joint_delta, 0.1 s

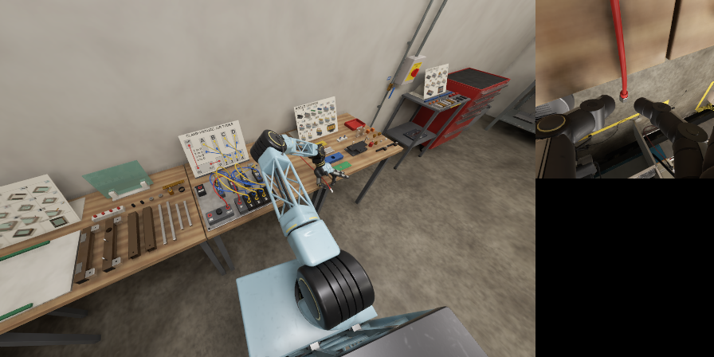R joints -5 83 -54 81 38 49 47, 638 -445 883, -35 -37 -86, 2 -92 39, 23, tips 0 -24 176, 30 123 159, 0 22 178, -30 124 158. Torso joints 686. Base. Head -17 49. Camera 15 180 1835, 63 -20 -75, -30 -96 0

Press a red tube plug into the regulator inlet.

R505510502501511488493501t500500500i500502498m500500500r500502499 B500500500 E501500
